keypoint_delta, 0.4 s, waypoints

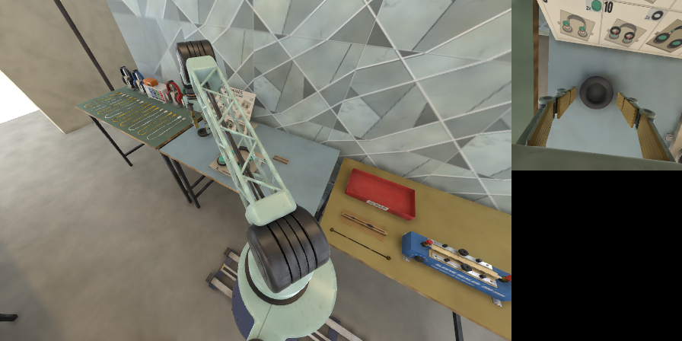R -394 742 1069, 0 100 0, 86 0 -52, 105. Base. Camera 792, 0 75 66, 100 0 0

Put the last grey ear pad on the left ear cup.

R500520499500501501500501501 B500500500
